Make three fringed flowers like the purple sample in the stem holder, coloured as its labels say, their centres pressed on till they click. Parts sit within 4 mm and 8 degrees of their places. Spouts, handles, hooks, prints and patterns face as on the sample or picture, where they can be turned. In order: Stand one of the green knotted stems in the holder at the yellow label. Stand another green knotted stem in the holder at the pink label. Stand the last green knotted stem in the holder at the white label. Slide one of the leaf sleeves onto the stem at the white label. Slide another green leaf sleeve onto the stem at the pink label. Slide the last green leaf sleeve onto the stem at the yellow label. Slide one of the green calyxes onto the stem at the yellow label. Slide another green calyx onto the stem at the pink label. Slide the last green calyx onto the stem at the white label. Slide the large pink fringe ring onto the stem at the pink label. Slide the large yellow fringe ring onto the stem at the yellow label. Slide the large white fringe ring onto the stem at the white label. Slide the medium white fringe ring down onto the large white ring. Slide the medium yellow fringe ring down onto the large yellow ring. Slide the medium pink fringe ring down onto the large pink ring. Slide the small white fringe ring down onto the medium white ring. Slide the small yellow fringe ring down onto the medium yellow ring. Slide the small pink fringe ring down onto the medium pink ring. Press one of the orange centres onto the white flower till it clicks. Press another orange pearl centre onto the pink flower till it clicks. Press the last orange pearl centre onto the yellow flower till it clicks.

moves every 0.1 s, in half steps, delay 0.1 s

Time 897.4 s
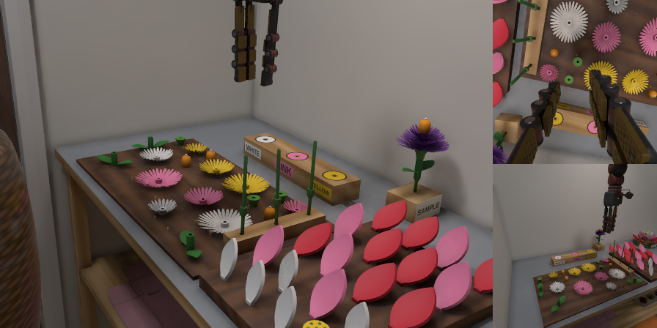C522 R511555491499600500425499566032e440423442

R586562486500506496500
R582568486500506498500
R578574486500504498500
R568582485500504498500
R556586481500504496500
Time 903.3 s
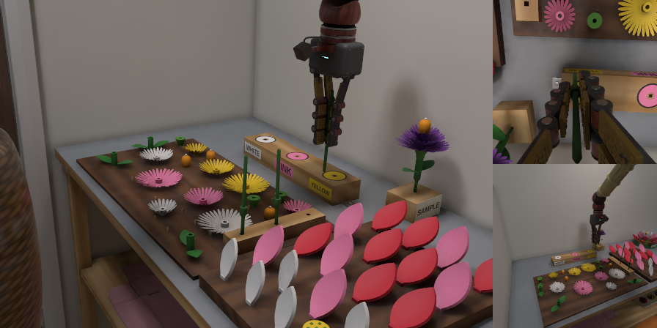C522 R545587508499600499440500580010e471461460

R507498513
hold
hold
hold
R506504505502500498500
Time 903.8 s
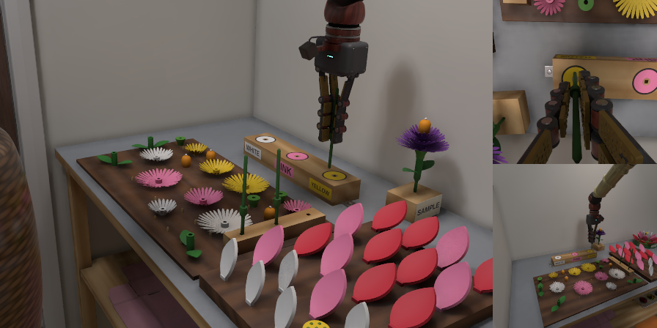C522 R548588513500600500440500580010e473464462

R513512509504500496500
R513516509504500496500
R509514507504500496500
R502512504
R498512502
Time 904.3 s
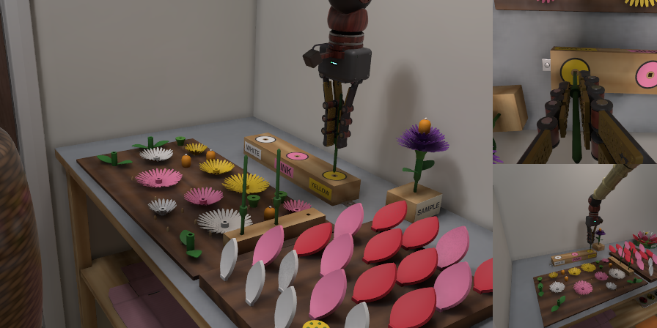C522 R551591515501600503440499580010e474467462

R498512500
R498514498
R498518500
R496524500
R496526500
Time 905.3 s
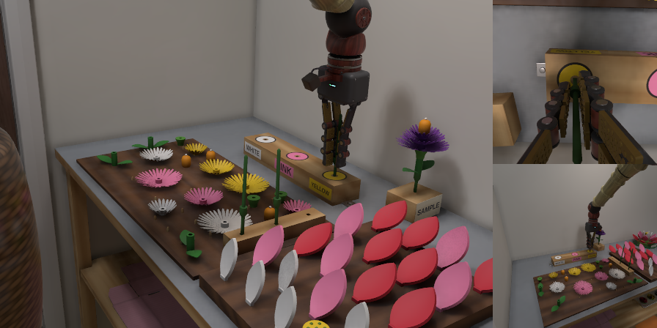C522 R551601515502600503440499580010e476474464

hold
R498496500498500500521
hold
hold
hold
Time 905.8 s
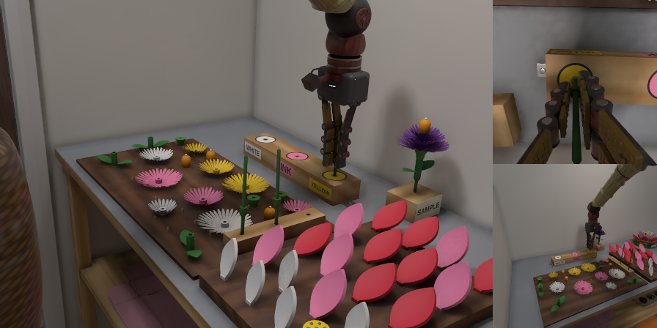C522 R551602515502600502441499580010e476474464

hold
hold
R496496500
hold
hold
hold
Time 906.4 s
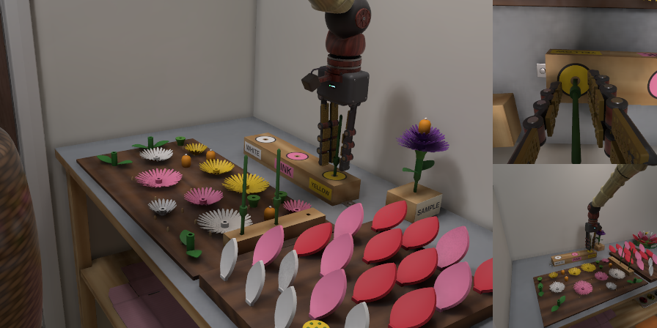C522 R551602515502600502440499580031e476474464

R489488493
R479480486
R466468475
R457464466
R453468447500502500500
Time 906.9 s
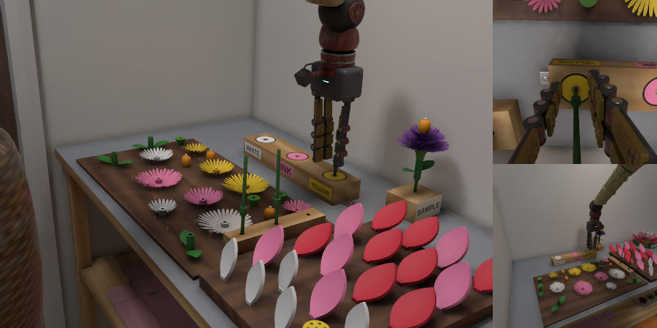C522 R546598511502600503440499580031e474468462

R451482429
R452494413498502502500
R453500407498502504500
R455506405498502504500
R457508407498502502500
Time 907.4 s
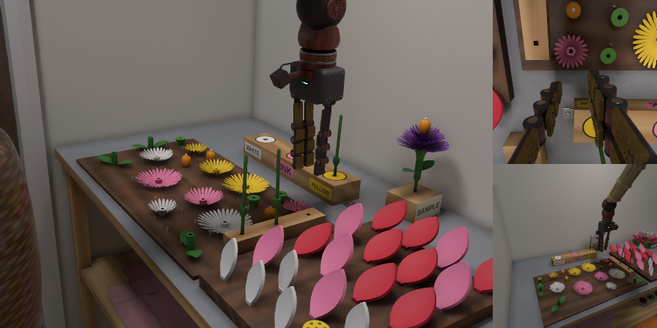C522 R534596491501600502442499581031e468454453

R460510412496502502500
R465508422
R471506443498502502500
R481502464
R490500483
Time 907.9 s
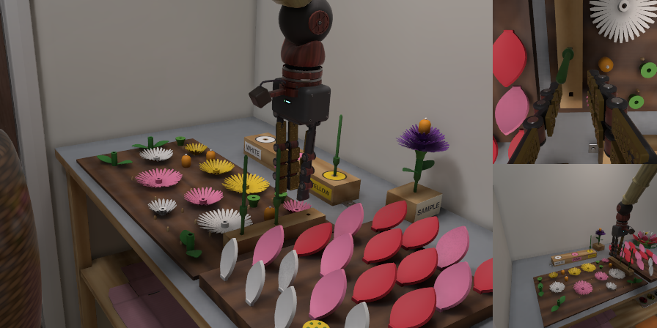C522 R526598472500600501443499582031e466448443

hold
hold
hold
R487502491
R477508484
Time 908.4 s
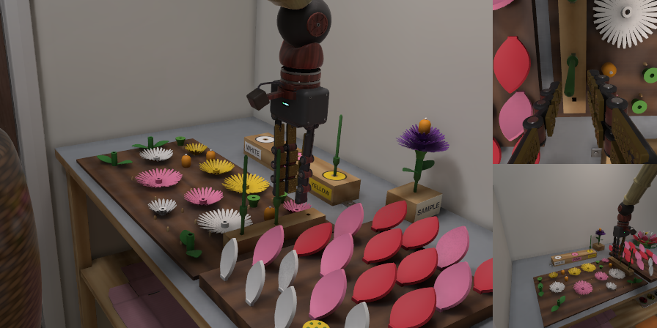C522 R526599471500600500443500582031e466448442

R470510479
R474504481
R476502484498500500500
R485498490
hold
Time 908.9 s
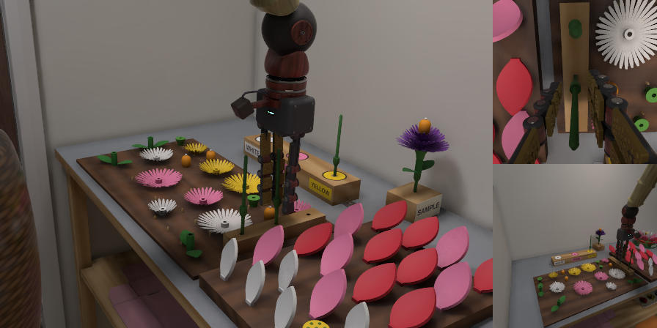C522 R520601466500600500443500582031e465446441

hold
R498496500500500500477
hold
hold
hold
hold
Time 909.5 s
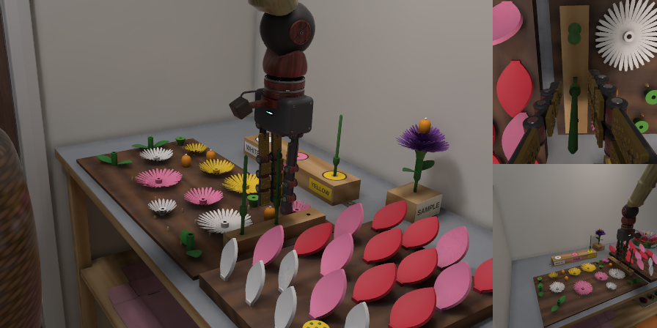C522 R519601466500600500443500582031e464446441

hold
hold
hold
hold
R498498500500500500497
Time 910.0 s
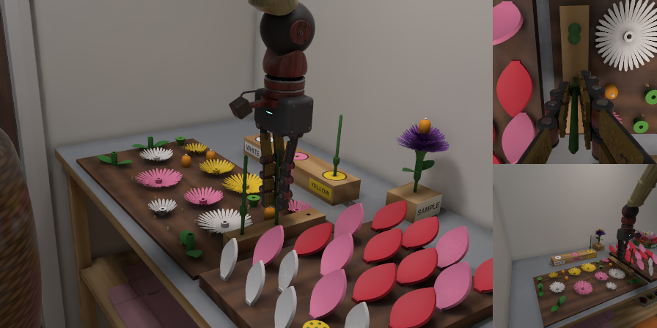C522 R519601466500600500443500582011e464446441

R498498500500500500497
R498496500500500500497
R498496500500500500497
R498496500500500500497
R496498500500500500497
R496496500500500498497
R496496500500500498497
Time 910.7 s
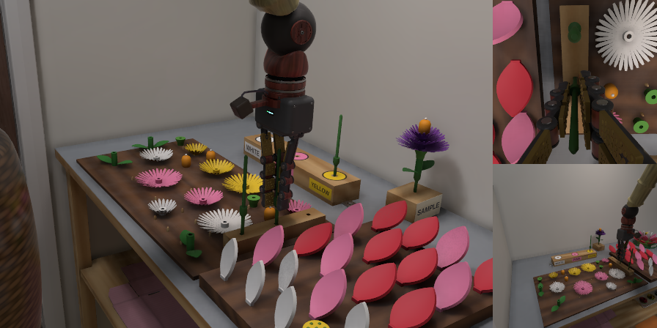C522 R519601466500600500443500582011e465446441

R498496500500500500497
R498498498500500500497
R498498498500500500504
hold
R498488500
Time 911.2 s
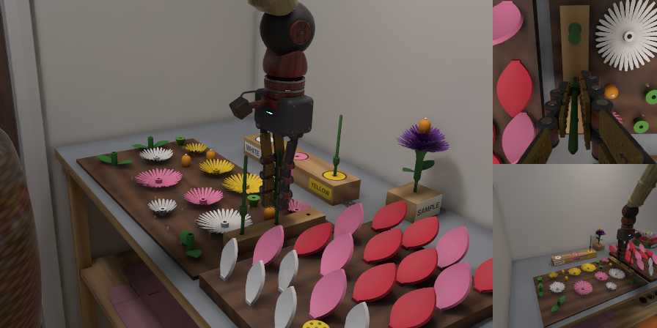C522 R519601466500600500443500582011e464446441

R498474500
R498456502
R498444504
R497442526
R498450560
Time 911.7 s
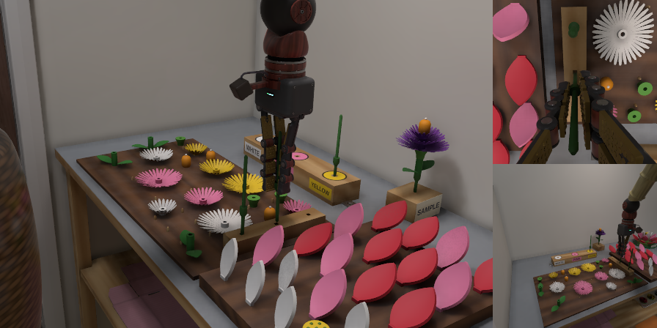C522 R519592467501600500443501582011e461441439

R503464593
R505476611
R505488615
R507492615
R507496615
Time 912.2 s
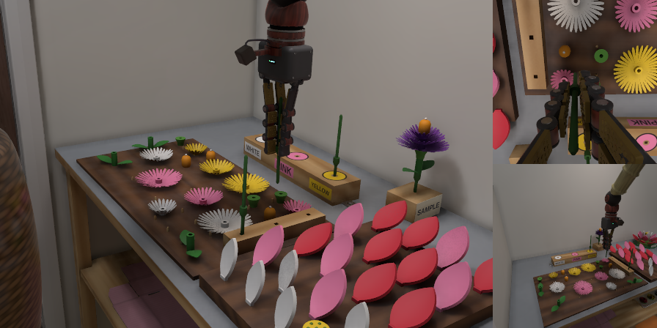C522 R521586492500600499443501582011e458442450

R509496615
R513500616
R517502616
R521504613
R526504607
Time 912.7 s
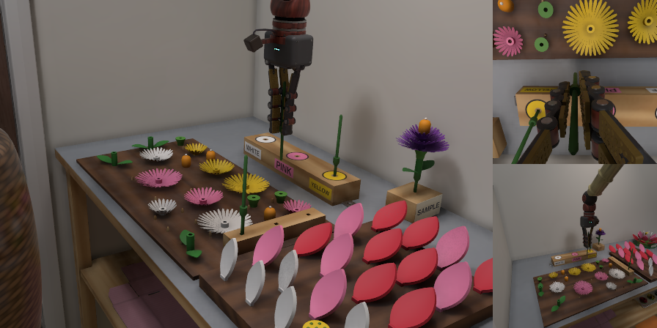C522 R524587523500600499443501582011e460454466

R530502585
R527500557
R520498526
R507496507
hold
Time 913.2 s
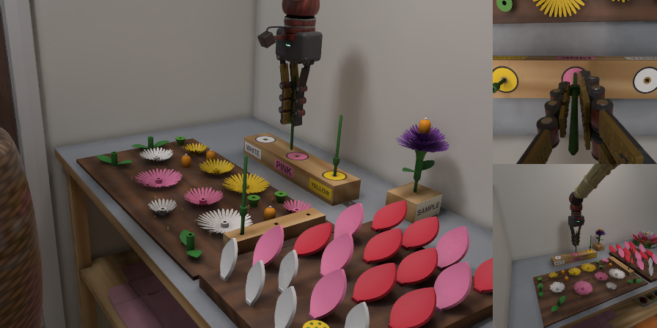C522 R531588539500600499443501582011e463467476

hold
hold
hold
hold
R500496498
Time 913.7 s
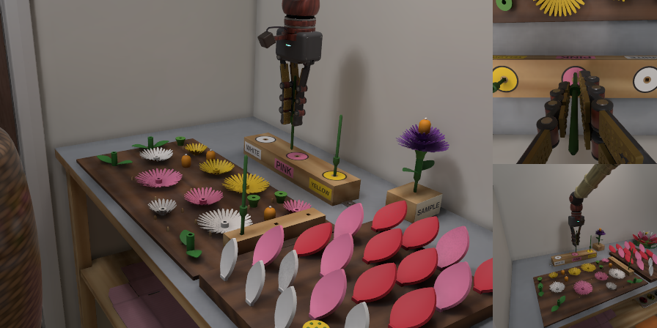C522 R531588539500600500443500582011e463467476

hold
R500496498
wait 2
R506504505
R515510510498500502500
R515516510
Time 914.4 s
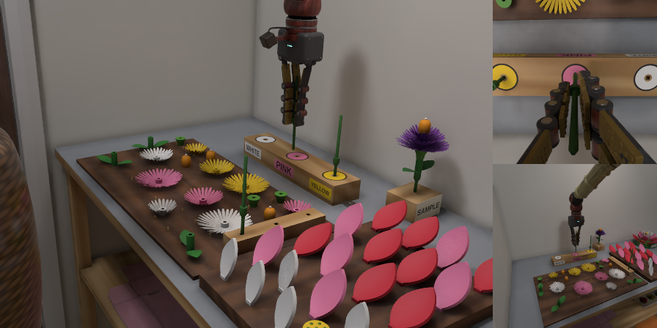C522 R532588540500600499443500582011e464468476

R511516507
R506512503500500500500
R500510500
R498514498
R498514500
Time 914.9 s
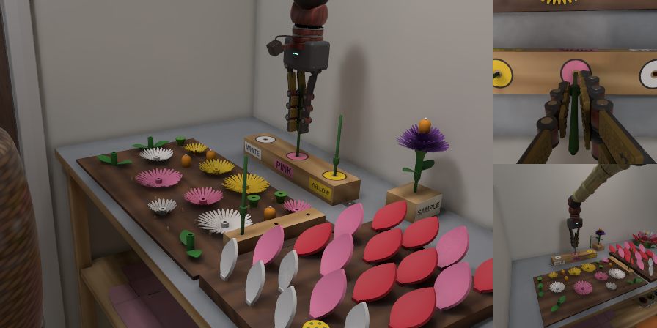C522 R534593542499600498443501582011e467476478

R498520498
R498524498
R496526498
R498522498
R498514498
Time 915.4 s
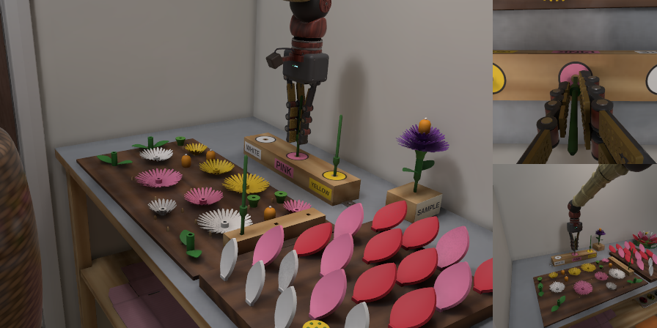C522 R534600542499600498443501582011e468480479

R498506498
hold
hold
R498498498500500500521
hold
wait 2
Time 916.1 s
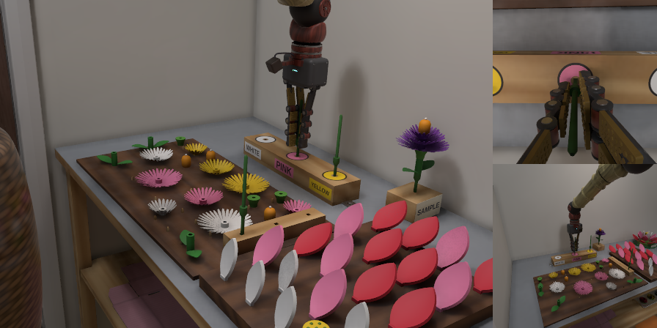C522 R535601542499600498443501582011e468481479

hold
hold
hold
hold
hold
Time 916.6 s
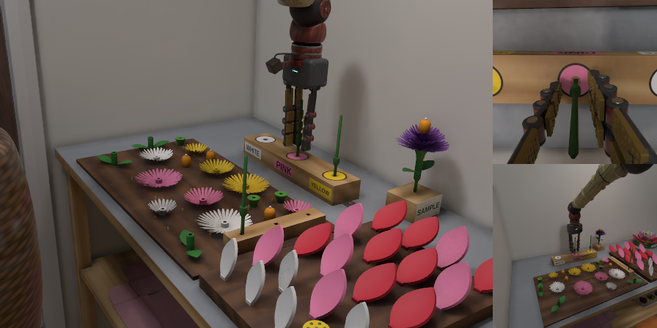C522 R535602542499600498443501582032e468481479

hold
hold
hold
R496496498
hold
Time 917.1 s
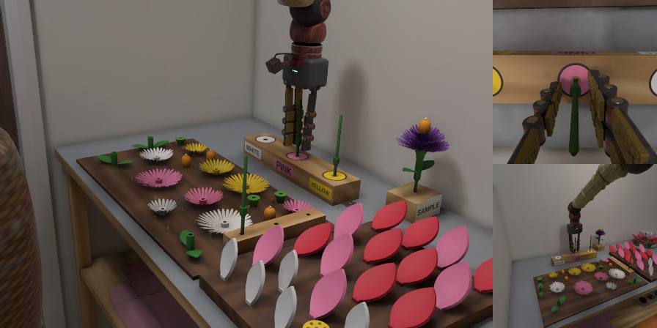C522 R535601542499600498443501582032e468481479

hold
hold
R489488493
R479478484
R466466475
R459462464
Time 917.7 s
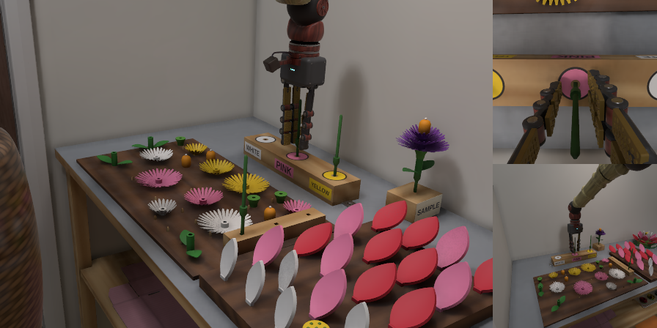C522 R533600541499600498443501582032e467477478

R461464444
R468470420
R473476403
R478480395500500500500
R478484393
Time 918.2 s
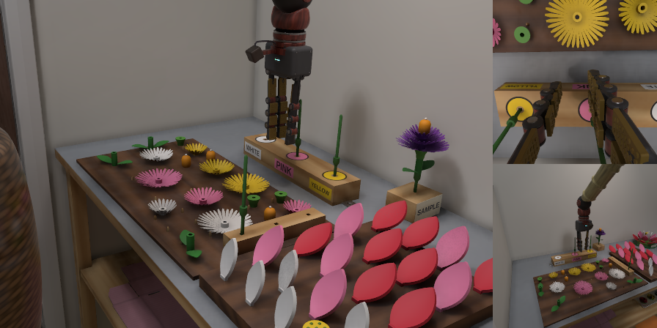C522 R524592524499600499443501582032e461459469

R479486391500500500500
R478488393
R480492394500500500500
R480496394
R481500392
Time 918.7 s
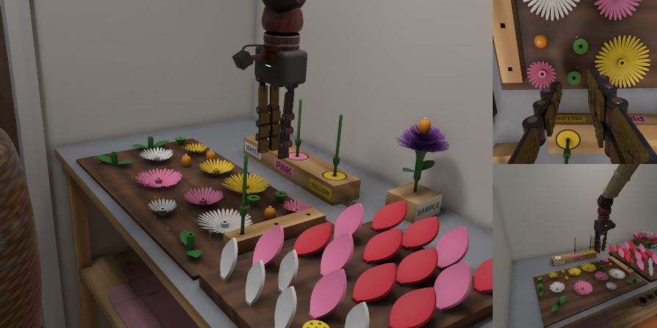C522 R519590497500600500443500582032e458446454

R481504392500500500500
R478510393
R477520403
R478528417
R481530446
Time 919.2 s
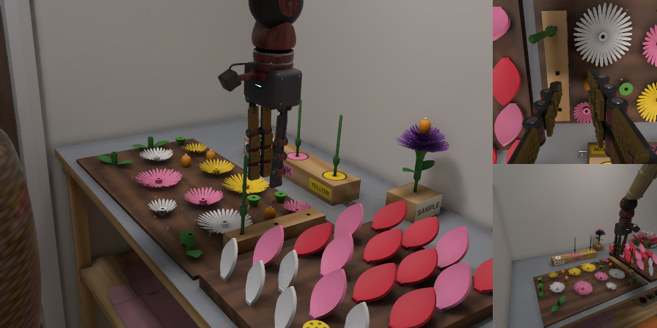C522 R514593469500600501443499582032e458440440

R487526473
R491514491
hold
hold
hold
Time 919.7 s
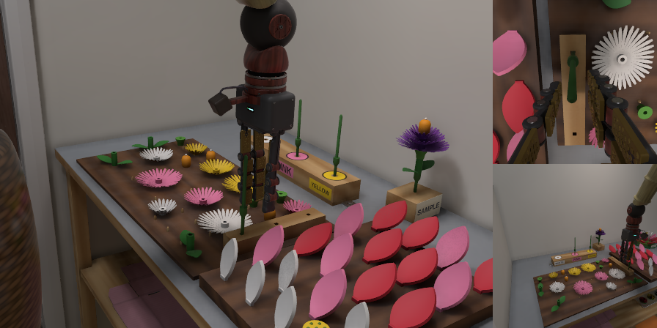C522 R512599462500600500443500582032e459441438

R487504491
R477512484
R468512477
R470506479
R476502484
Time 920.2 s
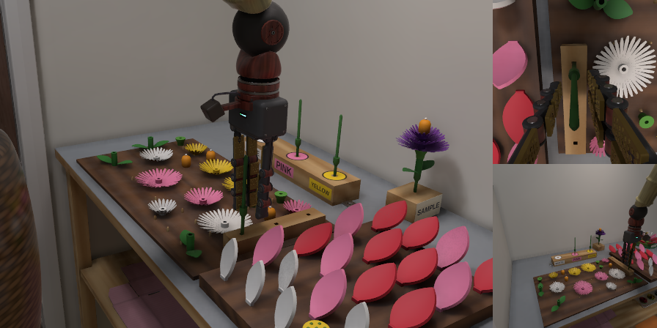C522 R508601459500600500443500582032e459441437

R485498490
R492496495500498500500
hold
R498498500500500500500
R498498500500500500476
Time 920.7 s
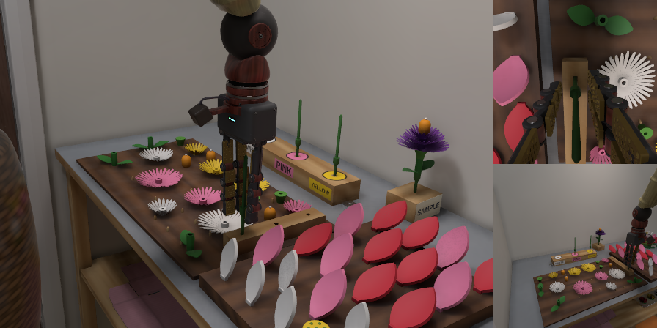C522 R505601456500600500443500582032e458441436

hold
hold
hold
hold
R498496500
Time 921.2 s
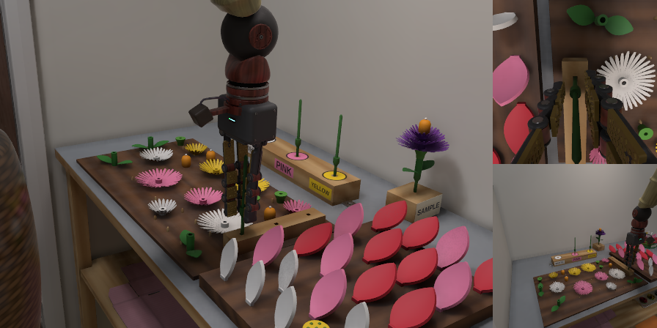C522 R505602456500600500443500582020e458441436

hold
hold
hold
hold
R498482500
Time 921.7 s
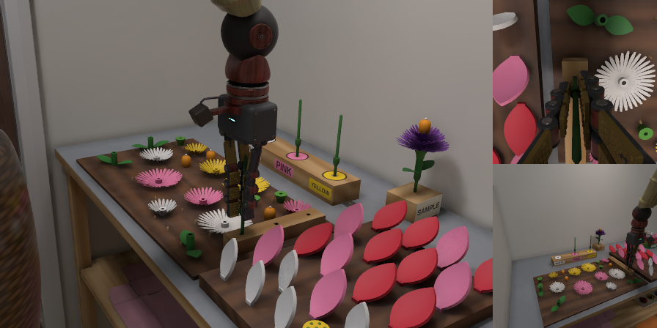C522 R505602456500600500443500582010e458441436

R498466500
R498450502
R497444510
R500450538
R505460571
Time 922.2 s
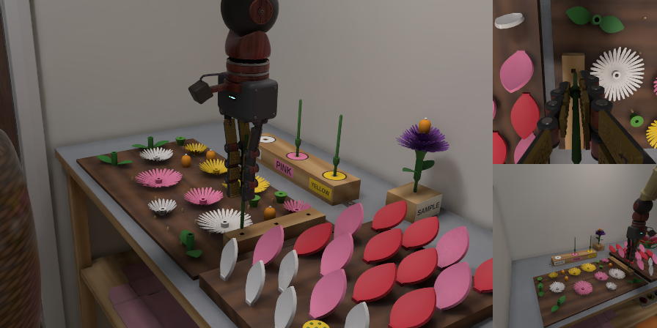C522 R505592458500600500443500582010e453435434

R506476599
R507486611
R507492615
R507494613
R507498613
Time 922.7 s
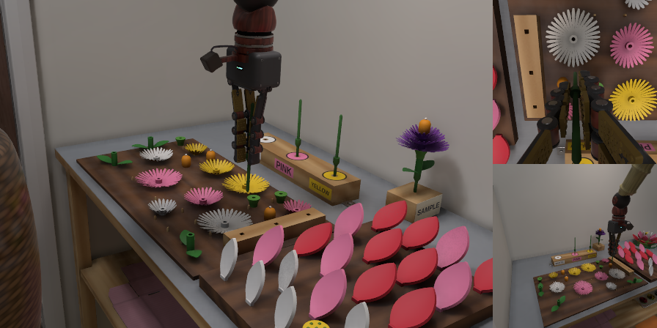C522 R507588485500600499443500582010e451437446

R507498615
R507500615
R509500615
R509502613
R509500613
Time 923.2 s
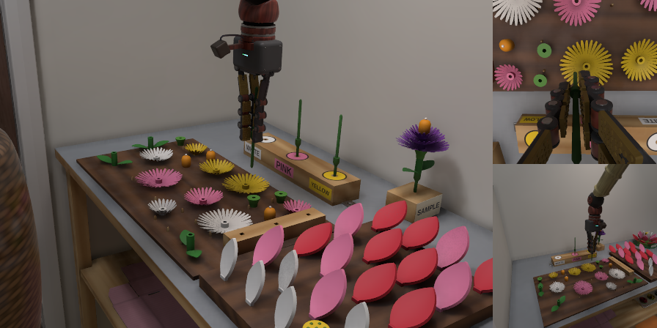C522 R509588515500600499443500582010e453446462

R507500613
R507500613502500498500
R509500613
R509498613
R509494609
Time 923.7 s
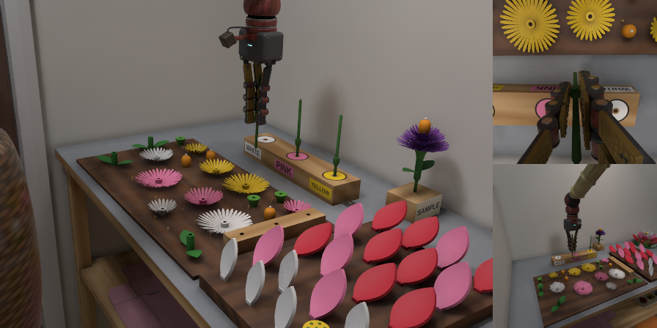C522 R512589545500600499443501582010e454460477

R508490599
R507490573
R503490547
R502492518
hold
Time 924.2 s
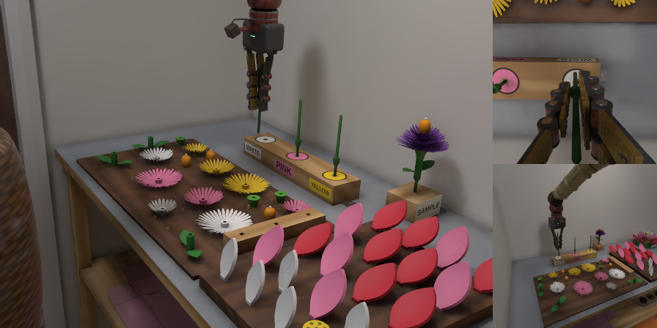C522 R513588566500600499443501582010e454474489

hold
hold
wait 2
R500498496
hold
hold
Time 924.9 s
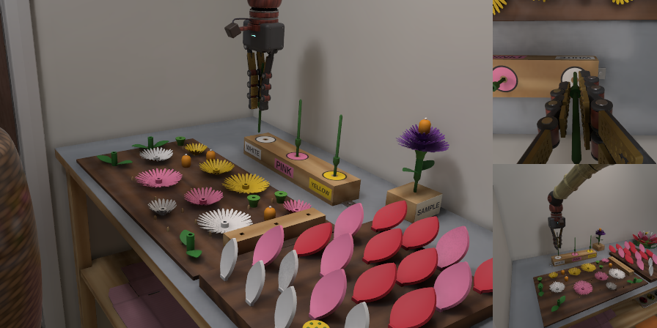C522 R514588566500600500443500582010e454475489

hold
R510504503502500498500
R517510508504500496500
R520516506
R514514503502500496500
R506514501
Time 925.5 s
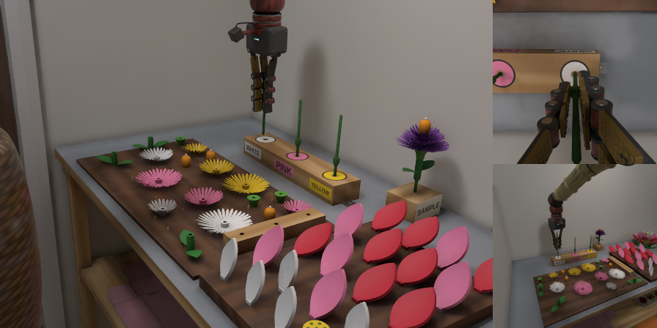C522 R516590567502600502443499582010e456478489

R500512498
R498512496
R500514496
R500520498
R500526498
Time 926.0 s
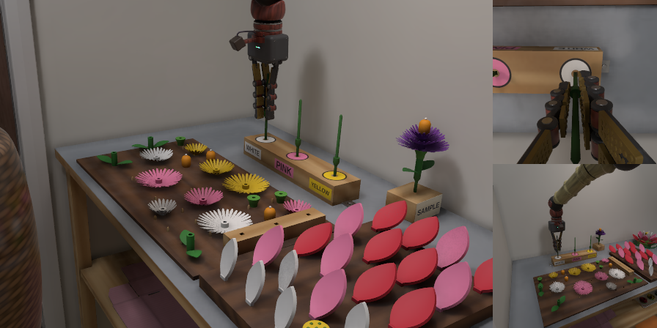C522 R517594568503600502443500582010e456481490

R498524498
R498522496
R498514496
R500506496
hold
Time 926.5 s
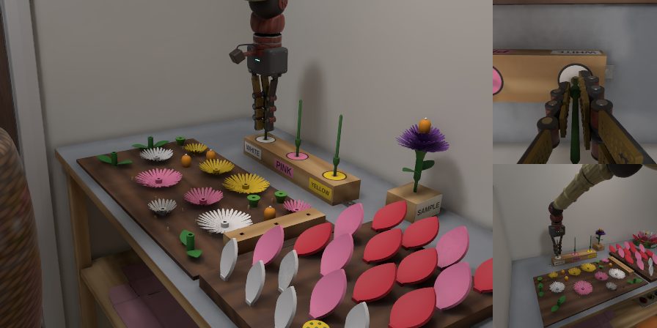C522 R517601568503600502443500582010e457485491

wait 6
R498496496500500500522
hold
hold
hold
hold
hold
